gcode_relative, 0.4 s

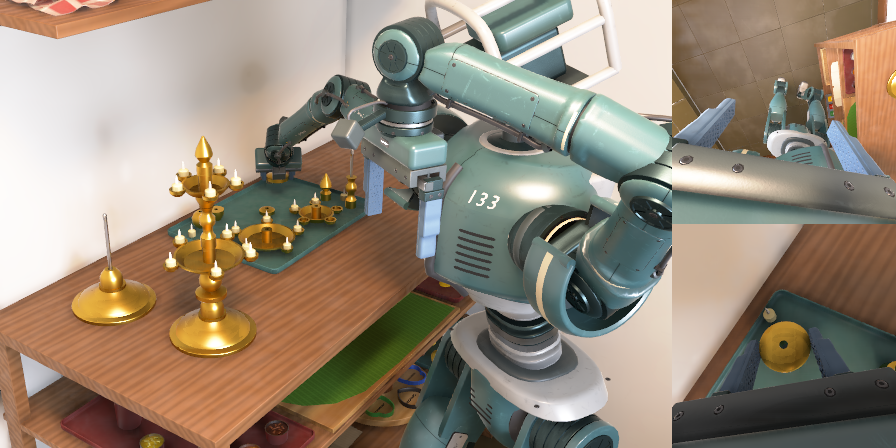R 13 -920 53, -25 -65 -71, -94 35 1, 57. L 316 156 468, 0 0 -100, 0 -100 0, 110. Base. Camera 796 927 921, -41 -79 -45, -89 45 2

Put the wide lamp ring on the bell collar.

T1 G91 G1 X32.2 Y13.1 Z52.0 A0.2 B-0.2 C8.2 S46.0
